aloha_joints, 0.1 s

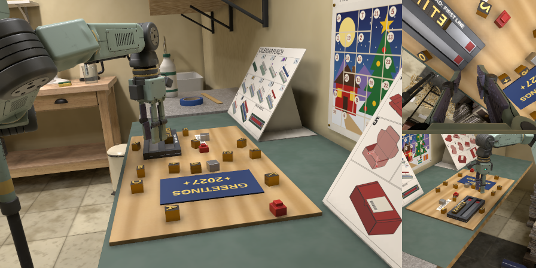R joints 69 109 -71 130 -64 91 23, 560 12 942, 0 0 -100, 67 -74 0, 34. Torso joints 619. Camera 584 -831 1177, 12 95 -28, 99 -14 -7
[1.199, 1.902, -1.245, 2.274, -1.111, 1.588, 0.394, 0.28, 0.619]

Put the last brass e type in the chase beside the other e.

[1.384, 1.883, -1.215, 2.332, -1.105, 1.595, 0.646, 0.28, 0.619]
